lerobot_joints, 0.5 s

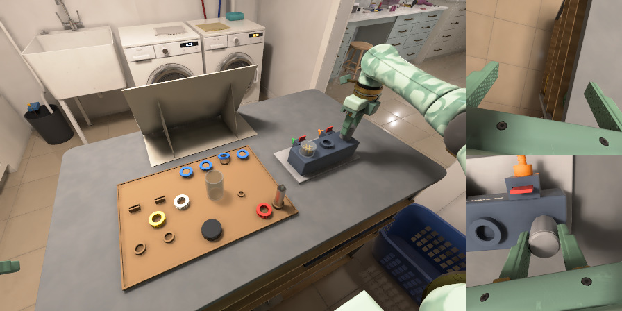R joints 76 65 -57 54 113 -114 15, 500 -612 115, -1 0 -100, 15 -99 0, 34. L joints 28 67 -26 122 80 -92 67, 476 363 80, 42 0 -91, 0 -100 0, 110. Torso joints 286. Base. Head -25 44. Camera 162 -35 525, 65 -30 -70, -42 -91 0
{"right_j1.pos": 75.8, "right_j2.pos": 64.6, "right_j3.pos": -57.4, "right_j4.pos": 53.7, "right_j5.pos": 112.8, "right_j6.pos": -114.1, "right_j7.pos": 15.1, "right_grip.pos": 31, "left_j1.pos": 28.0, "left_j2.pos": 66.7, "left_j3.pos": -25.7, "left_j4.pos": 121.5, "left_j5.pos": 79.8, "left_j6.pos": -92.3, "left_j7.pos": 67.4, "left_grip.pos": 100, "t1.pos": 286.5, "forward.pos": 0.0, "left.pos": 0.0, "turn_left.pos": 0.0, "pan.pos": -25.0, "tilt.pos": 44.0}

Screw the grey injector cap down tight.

{"right_j1.pos": 79.6, "right_j2.pos": 65.6, "right_j3.pos": -64.9, "right_j4.pos": 53.8, "right_j5.pos": 114.6, "right_j6.pos": -110.7, "right_j7.pos": 78.7, "right_grip.pos": 24, "left_j1.pos": 27.9, "left_j2.pos": 66.6, "left_j3.pos": -25.8, "left_j4.pos": 121.4, "left_j5.pos": 79.7, "left_j6.pos": -92.2, "left_j7.pos": 67.3, "left_grip.pos": 100, "t1.pos": 287.0, "forward.pos": 0.0, "left.pos": 0.2, "turn_left.pos": 0.0, "pan.pos": -25.0, "tilt.pos": 44.0}
